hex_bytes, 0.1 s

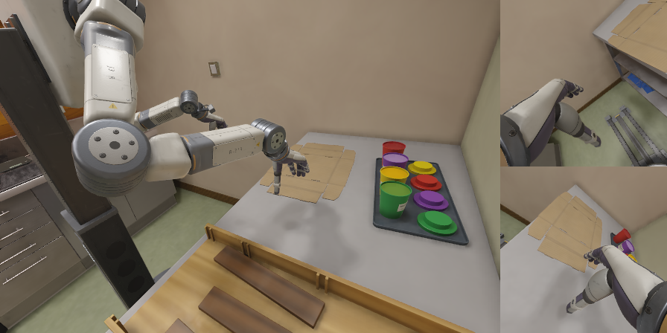R 66 391 600, 0 100 0, 61 0 79, 96, tips 15 -12 123, 21 106 124, 4 106 125, -13 107 122, -28 104 102. L -189 366 978, 0 100 0, -61 0 -79, 96, tips 15 12 123, 21 -106 124, 4 -106 125, -13 -107 122, -28 -104 102. Base. Camera 512, -6 48 88, 99 13 0

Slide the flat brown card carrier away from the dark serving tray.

80080080080080080000080080080080080080080080080080080080080080080080080080080080080000080080080080080080080080080080080080080080080089380E77F
